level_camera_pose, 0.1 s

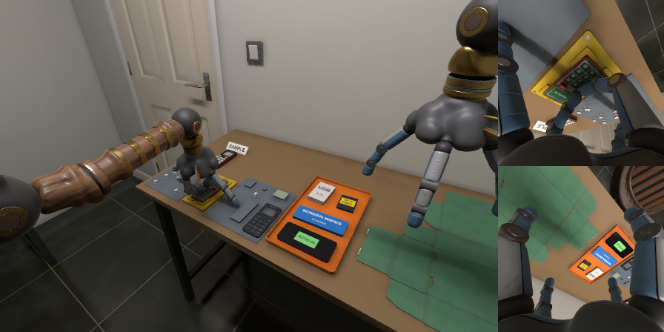R 334 313 397, 0 100 0, -78 0 63, 195, tips 0 -110 179, 109 0 179, 0 109 179, -109 0 179. L -186 529 716, -1 97 26, -57 20 -79, 4, tips 0 12 163, 141 0 162, 0 -11 163, -141 0 162. Base. Camera 1358, -3 53 85, 100 5 0
R583578349500600500422500563195t500500500i500500500m500500500r500500500 L454632429499597526443520421004t500500500i500500500m500500500r500500500 B500500500

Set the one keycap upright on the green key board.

L454632429499597526443520421001t500499499m500501500r498500498
